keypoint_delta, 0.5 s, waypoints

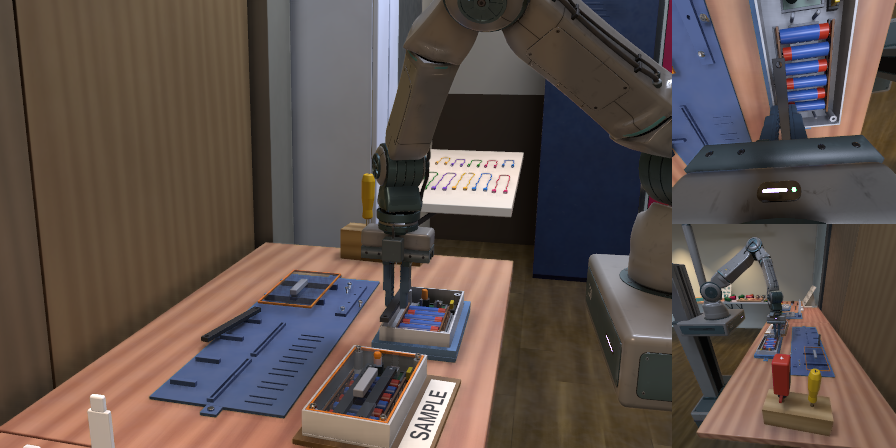R 99 401 1114, 0 100 1, 95 0 -30, 13. Base. Camera 470, 0 24 97, 100 0 0

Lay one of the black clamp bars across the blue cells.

R564510531506500496495500501 B500500500
